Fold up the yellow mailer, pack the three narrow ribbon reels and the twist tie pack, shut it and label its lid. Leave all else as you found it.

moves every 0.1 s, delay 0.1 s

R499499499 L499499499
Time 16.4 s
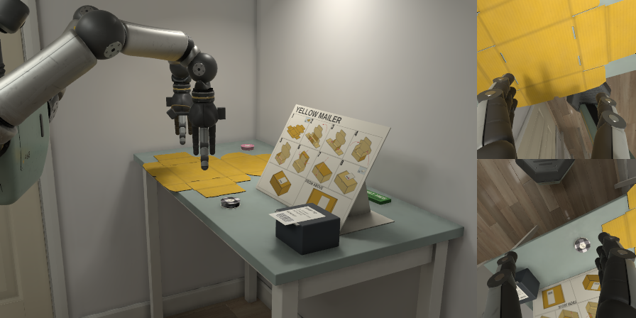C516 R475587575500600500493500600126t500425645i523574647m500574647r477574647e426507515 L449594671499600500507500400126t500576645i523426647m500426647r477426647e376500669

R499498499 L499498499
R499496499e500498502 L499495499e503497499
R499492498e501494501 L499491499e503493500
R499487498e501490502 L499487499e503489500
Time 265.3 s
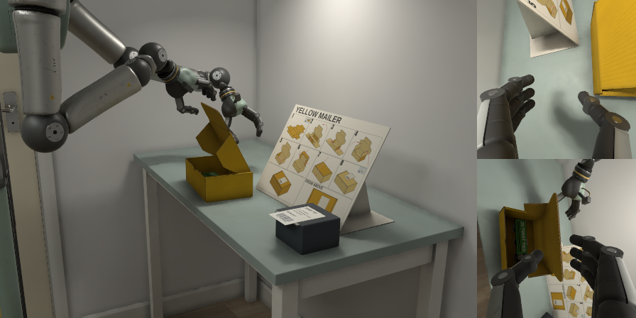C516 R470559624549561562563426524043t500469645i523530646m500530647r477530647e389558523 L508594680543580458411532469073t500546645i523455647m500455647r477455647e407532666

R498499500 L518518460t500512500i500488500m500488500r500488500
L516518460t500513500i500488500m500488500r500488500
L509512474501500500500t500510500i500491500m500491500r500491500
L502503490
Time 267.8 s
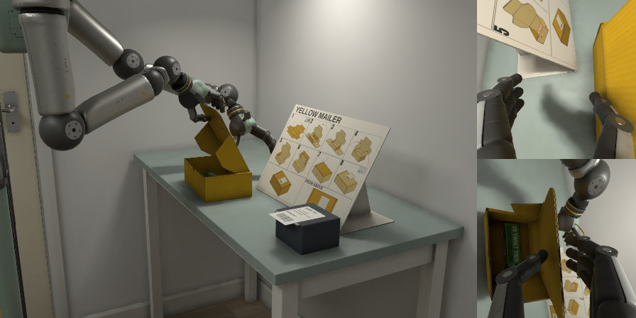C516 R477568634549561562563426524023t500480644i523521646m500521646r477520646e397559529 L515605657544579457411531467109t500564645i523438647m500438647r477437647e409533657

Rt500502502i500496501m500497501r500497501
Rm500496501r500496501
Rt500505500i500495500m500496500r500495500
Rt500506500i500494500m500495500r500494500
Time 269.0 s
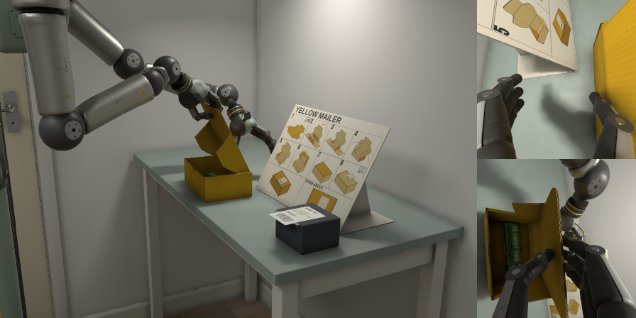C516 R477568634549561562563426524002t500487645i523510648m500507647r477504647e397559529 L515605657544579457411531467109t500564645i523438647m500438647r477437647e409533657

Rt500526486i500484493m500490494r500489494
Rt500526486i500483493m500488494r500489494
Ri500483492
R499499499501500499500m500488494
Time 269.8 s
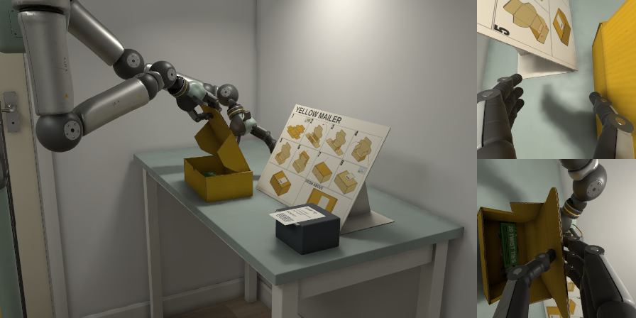C516 R476569634555553564555419520000t500491644i523509647m500507646r477504646e396558522 L515605657544579457411531467109t500564645i523438647m500438647r477437647e409533657

R493505497504500488500e495498484
R493505498504500488500e493498488
R493506497504500488500
R494506498504500489500
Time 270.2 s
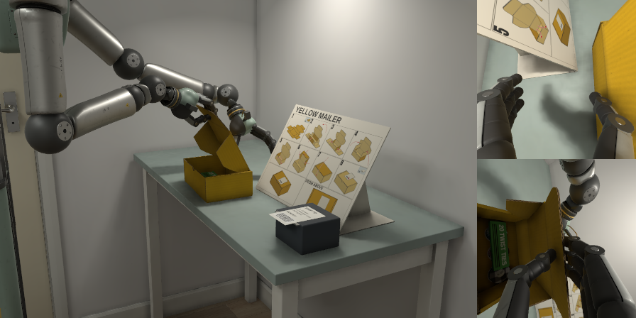C516 R474570633563539567540410515000t500492644i523510647m500507646r477504646e393557516 L515605657544579457411531467109t500564645i523438647m500438647r477437647e409533657

R494507498504500489500
R495507498504500489500t500522487i500481491m500486493
R496507498504500489500
R497505499504501488500
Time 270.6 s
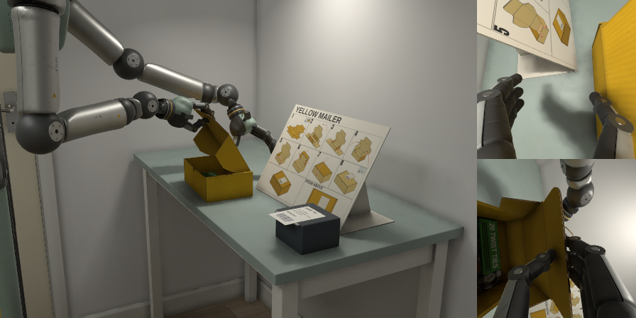C516 R472573632568525569526404509000t500492644i523511648m500508646r477504646e390557513 L515605657544579457411531467109t500564645i523438647m500438647r477437647e409533657

R496505499504501487500
R495507499504500487500
R495508498505500486500t500521488i500478490r500488494
R496508499505500486500 Lt500501499
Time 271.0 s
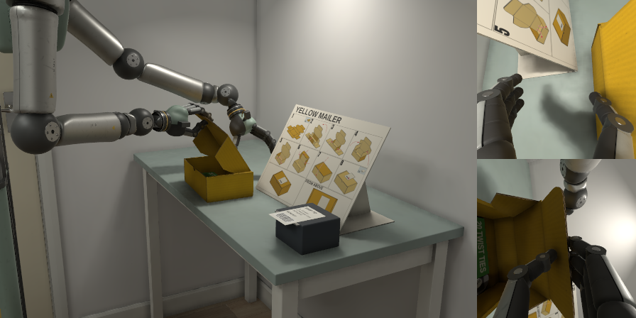C516 R471575632571509570510401503000t500493644i523513648m500508646r477504646e389556513 L515605657544579457411531467108t500564645i523438647m500438647r477437647e409533657

R497508500504500487500
R498508500503500488500t500520489i500476489 Lt500502499
R499508500503500488500
R500508501503500489500 Lt500504499
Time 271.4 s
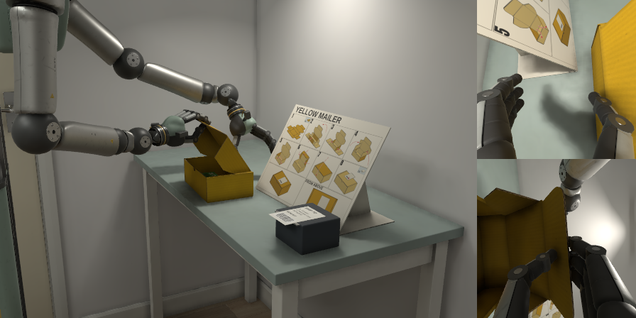C516 R469577631571492570492400496000t500493643i523513648m500508646r477504646e389557514 L515605657544579457411531467107t500563645i523438647m500438647r477437647e409533657

R500511501502500493500
R499514501
R501516501 Lt500505499
R503515502i500480490r500486493
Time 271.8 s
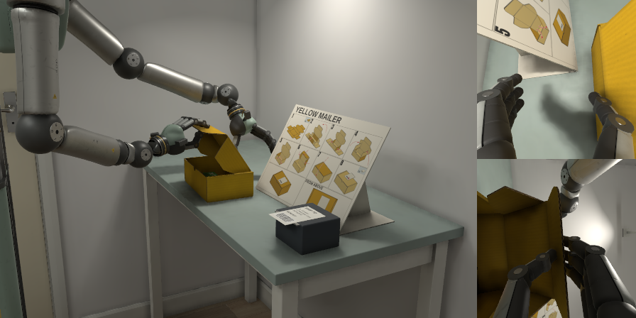C516 R468581631570483570484402493000t500493644i523509647m500507646r477505646e389557517 L515605657544579457411531467107t500563645i523438647m500438647r477437647e409533657

R505515503i500483492
R507514503 Lt500505499
R506509503t500522488i500487494r500482491
Lt500506498
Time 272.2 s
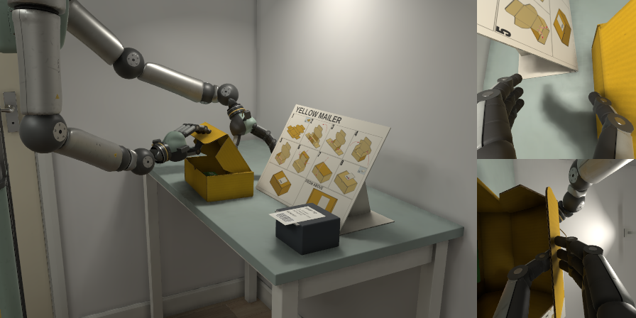C516 R470586631570483570482402493000t500491645i523505645m500506645r477508647e390558521 L515605657544579457411531467107t500563645i523438647m500438647r477437647e410532657

Ri500490495m500488495r500480490
Lt500507498
R501504501t500518491i500492497m500491497r500485494
R501505501t500506497i500497499m500497499r500495498
R501506501499500503500t500499500i500501500m500501500r500500501 Lt500508498
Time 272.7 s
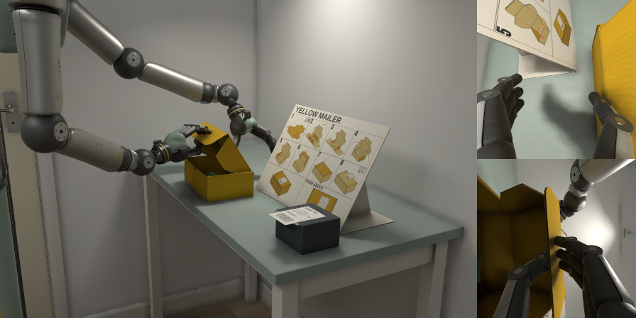C516 R470586631570483569482402494000t500491645i523505645m500507645r477509646e390558521 L515605657544579457411531467108t500563645i523438647m500438647r477437647e410532657

R500506501r500499500
R500506501m500499500
R500506501500499503500m500499499r500498499
R500505501t500500499i500501500m500500499r500498499
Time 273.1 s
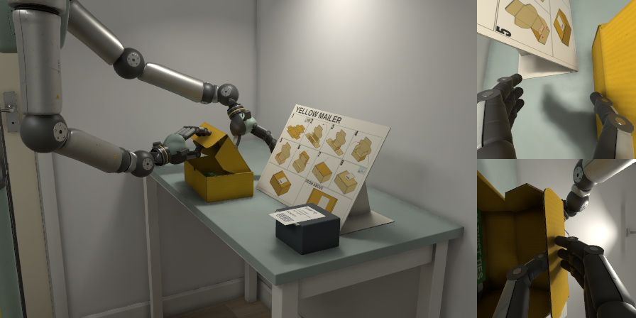C516 R470589631570484569483402494003t500489645i523506646m500509646r477513648e390558522 L515605657544579457411531467110t500566645i523438647m500438647r477437647e409532657

R499505500499500503500t500495499i500505500m500503499r500500498 Lt500505498
R499506500t500498499i500504500m500500499r500496498
R499506500498499504500t500495500i500506500m500503499r500498498 Lt500504498
R499507500498499506500t500497500m500503500r500496498
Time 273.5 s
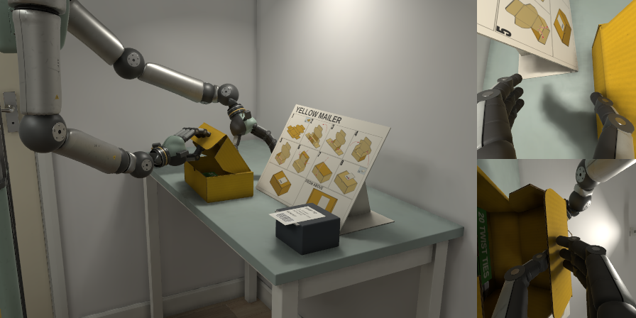C516 R469591631571487569486401495009t500487644i523510646m500513646r477518647e389558521 L515605657544579457411531466110t500566645i523438647m500438647r477437647e409533657

R498507500498500507500t500494501i500507501m500507500r500498498
R498507501497500507500t500497500i500504500r500494497
R499508501497499507500t500495500i500506500m500507500r500495497
R499508500498499507500t500497500i500503500m500502501r500491497
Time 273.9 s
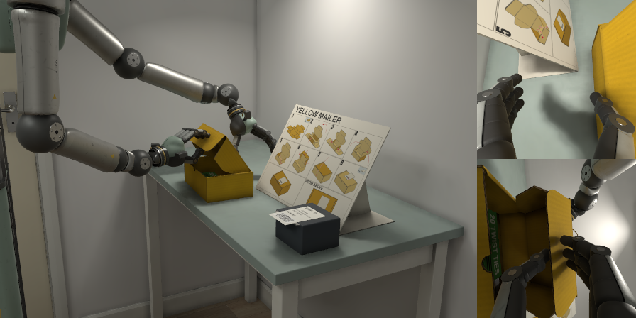C516 R469593631572493570493400498018t500482645i523516646m500519646r477525648e388558520 L515605657544579457411531467109t500565645i523438647m500438647r477437647e409533657

R499508501498500507500t500494500i500506501m500504501r500492497 Lt500505499
R499507501497500508500t500492500i500508501m500506501r500493497
R498495500495499512500t500490500i500510500m500509500r500496497
R497482499493499517500t500491500i500508500
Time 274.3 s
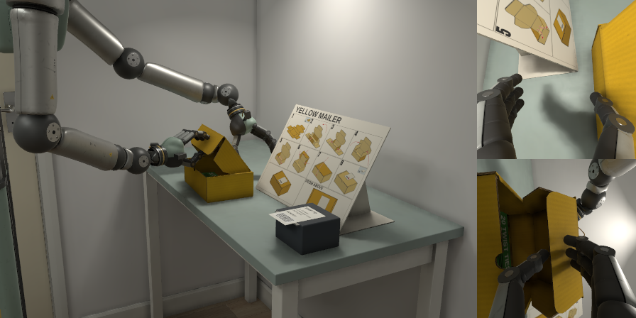C516 R468595630572501570501400500029t500477645i523521647m500523647r477531647e387558519 L515605657544579457411531467110t500565645i523438647m500438647r477437647e409532657

R494476498493500519500m500504500e498497483 Lt500504499
R491475497494500518500i500503500m500501500
R485481494496499511500r500498500 Lt500503499
R480487492r500500501
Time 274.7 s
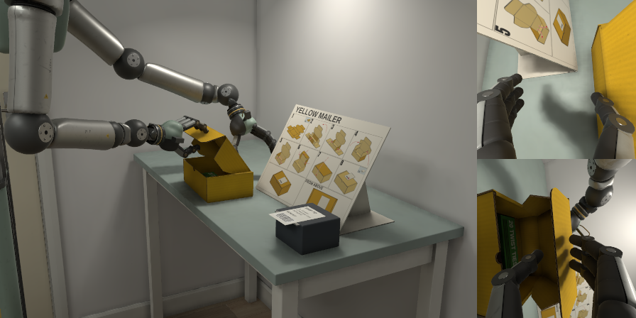C516 R465587630568525569526404509043t500469645i523529647m500530647r477527645e385556512 L515605657543579457411531467112t500568644i523438647m500438647r477437647e409533657

R477491491r500503501 Lt500499500
R479490492500501501500t500501500i500499500
R491485497497501506500m500499500r500502501 Lt500498500
R503480501495501512500
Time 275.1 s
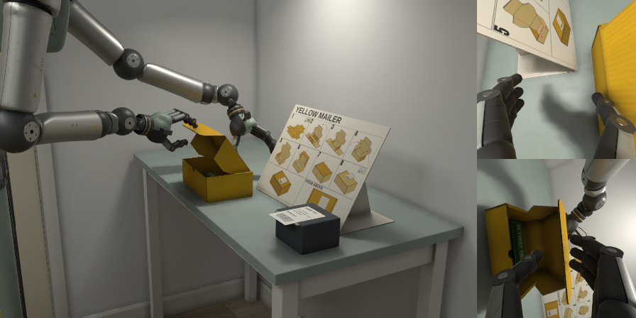C516 R457582626567529568530405511044t500468645i523530647m500530647r477528646e379554507 L514605657544579457411531467112t500568644i523438647m500438647r477437647e409533657

R510477503494501515500 Lt500498501
R511478502493501515500
R510477501493501515500
R509478502494501515500
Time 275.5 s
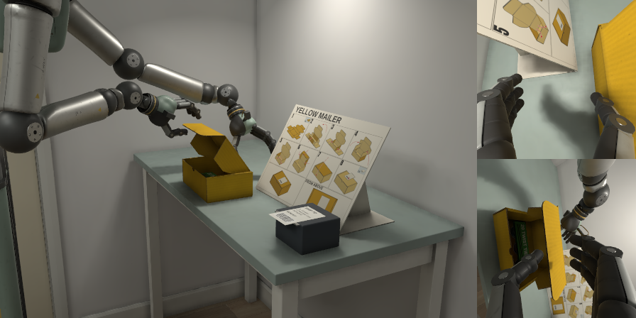C516 R460574627560547564548414518043t500469645i523529647m500529647r477529646e381556512 L515605657544579457411531467110t500566645i523438647m500438647r477437647e409533657

R513480504494501513500 Lt500499500
R519485506495500511500
R528492510497500507500
R534498512
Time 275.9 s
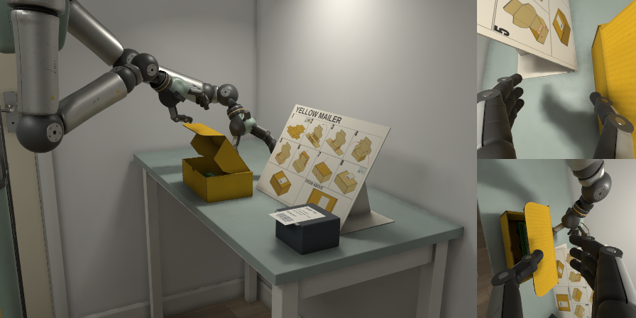C516 R468566629549564559565428524042t500469645i523529647m500529647r477529646e389559529 L514605657544579457411531467109t500565645i523438647m500438647r477437647e409533657

R522500508499500501500
R507500503
hold
hold
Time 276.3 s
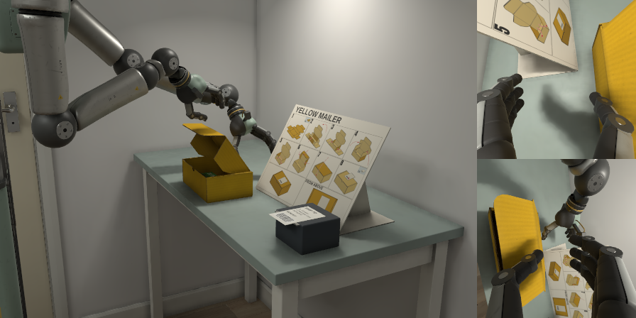C516 R476566632548566558567430525042t500469645i523529647m500529647r477529646e390559536 L515605657544579457411531467109t500564645i523438647m500438647r477437647e409533657

R494505496499500499500
R491512495498499499500
R489515494497499499500
R489515494497499499500
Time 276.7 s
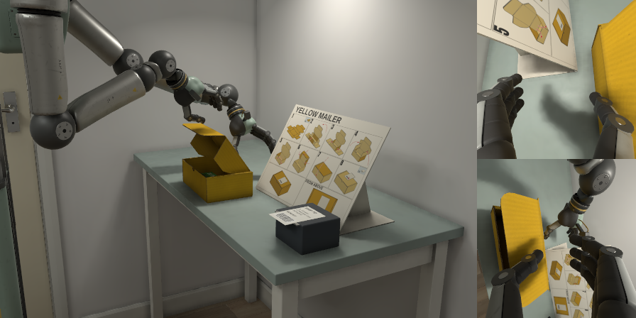C516 R473569631548567557566430527042t500469645i523529647m500529647r477529646e390559530 L515605657544579457411531467109t500564645i523438647m500438647r477437647e409533657

R493514496497499501500
R497514498497500504500
R499514500498500506500
R501515501498500505500
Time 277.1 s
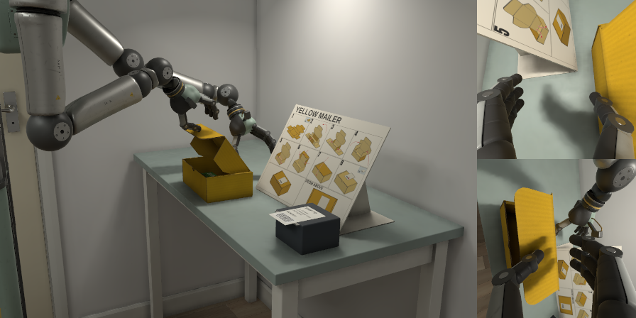C516 R471575629546570554567432530041t500470645i523529647m500529647r477529646e390559529 L514605657544579457411531467109t500564645i523438647m500438647r477437647e409533657

R500523500496500507500
R500529500496500509500t500498500
R502529501496500509500
R504524502497500506500
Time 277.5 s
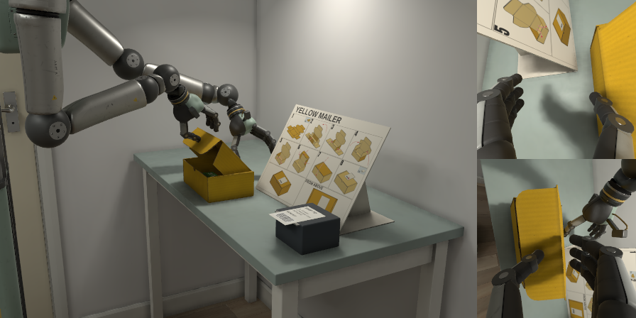C516 R471586629537578551575443534042t500470645i523529647m500529647r477529646e385558540 L514605657544579457411531467109t500564645i523438647m500438647r477437647e409533657

R505521502498500503500
R502520501 Lt500501500
R500518499t500500501
R497516498t500501501
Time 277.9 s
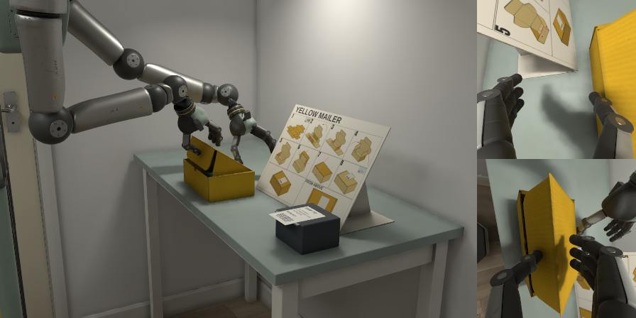C516 R472594630532581548578448535043t500468645i523529647m500529647r477529646e386558542 L515605657544579457411531467108t500563645i523438647m500438647r477437647e409533657

R496514498
R495511497t500500501i500502500m500502500r500502500 Lt500503499
R495507497500500501500
R495503498499500503500t500499500i500502500
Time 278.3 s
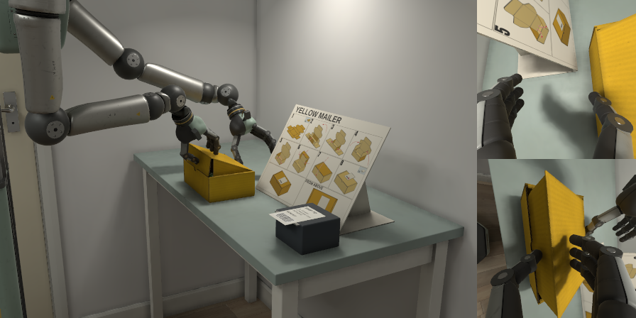C516 R470601629532581548578448535045t500468646i523530647m500530647r477531646e384558540 L515605657543579457411531467108t500563645i523438647m500438647r477437647e409533657

R495501498498500504500t500498499i500503500m500503500r500502500 Lt500503499
R495501497498500504500t500499499i500501500m500501500r500499500 Lt500503499
R495501497498500504500t500496499i500504500m500504500r500501500 Lt500503499
R494502497498500505500t500498500i500502500m500502500r500498500
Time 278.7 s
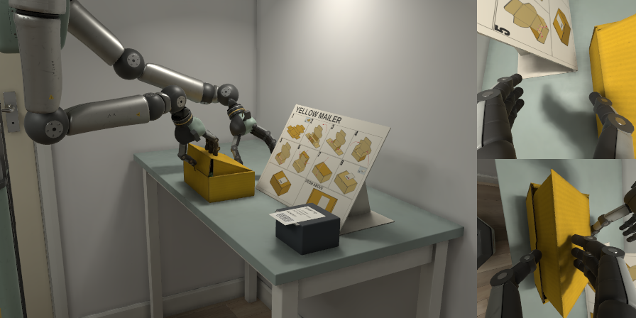C516 R468601628529584547580452536048t500466645i523532647m500532647r477536646e384558541 L515605657543579457411531467109t500564645i523438647m500438647r477437647e409533657

R494504497497501505500t500495500i500505500m500505500r500501500
R494506498495501504500t500498500i500502500m500502500r500497500 Lt500502500
R494506498494501504500t500495500i500505500m500505500r500499500
R494507498494502504500t500498500i500502500m500502500r500496500
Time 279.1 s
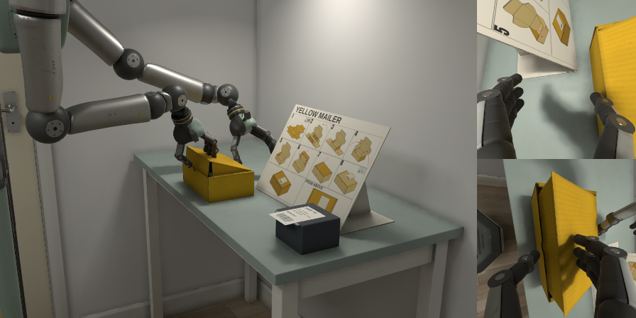C516 R466603627524588542583460538055t500463645i523536647m500536647r477541647e386558542 L514605657543579457411531467111t500566644i523438647m500438647r477437647e409533657

R493510499492503502500t500495500i500505500m500505500r500499500
R492513499489504499500m500503500 Lt500499500
R494513499489504497500r500497500 Lt500498500
R497512499491503497500
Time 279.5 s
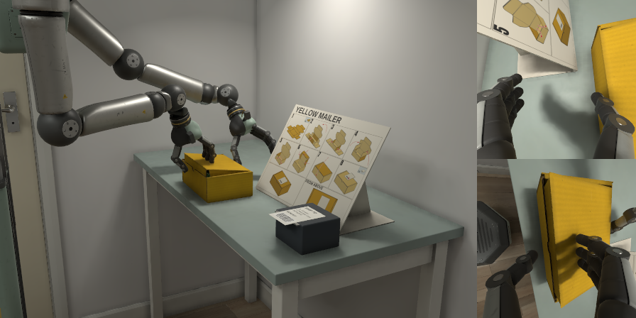C516 R464608627525593528585465539064t500459645i523540647m500540647r477544647e399559535 L514605657544579457411531467111t500567645i523438647m500438647r477437647e409533657

R498510500494503498500r500494500
R498508499495503498500
R498504499r500494500
Rr500494500
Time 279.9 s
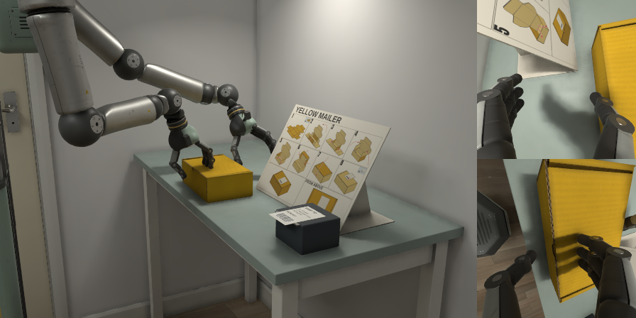C516 R463612626530594518586465538065t500458645i523541647m500540647r477543647e408557534 L515605657544579457411531467109t500565645i523438647m500438647r477437647e409533657

hold
Rr500493500
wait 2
R498490499r500492499 L500490506500498500500
R498479499 L500481513500497500500
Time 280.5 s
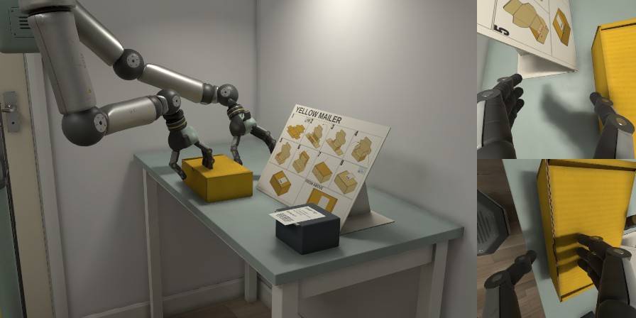C516 R463612626530594518586465539065t500458645i523541647m500541647r477541647e408557534 L515605657544579457411531466109t500565645i523438647m500438647r477437647e409533657

R499472500r500499500 L499477516500496500500
R500474500r500504501 L496478517500497500500
R500484500r500505501 L491477520500498500500
R499494500 L485476524
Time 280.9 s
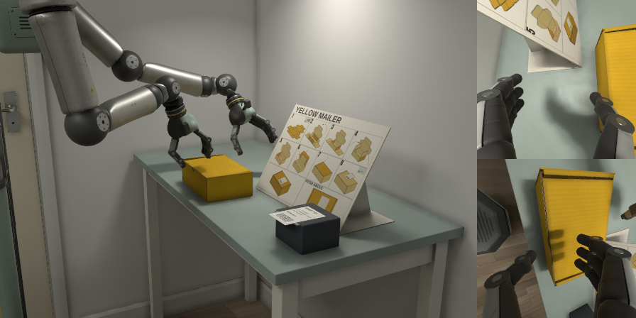C516 R463601626529594519586466538065t500458645i523541647m500541647r477539647e410557533 L513594666546579460413531462109t500565645i523438647m500438647r477437647e407535656

L481477525
R499499500 L480478524
L487487514
L495495505
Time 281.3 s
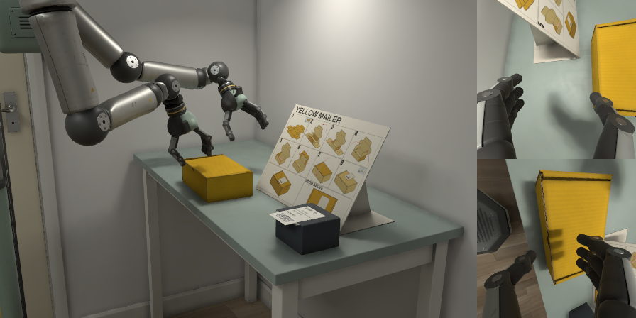C516 R463601626529594518586466538065t500458645i523541647m500541647r477541647e410557534 L506587676546579460413531461109t500565645i523438647m500438647r477437647e407535656

L499499499
hold
hold
hold
L499498499
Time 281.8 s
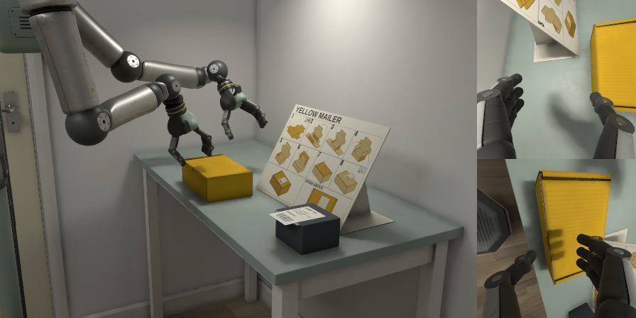C516 R463601626529594519586466538065t500458645i523541647m500541647r477541647e410557534 L506587676546579460413531461109t500565645i523438647m500438647r477437647e407535657

hold
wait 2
B499504501
B497516505
B494531510
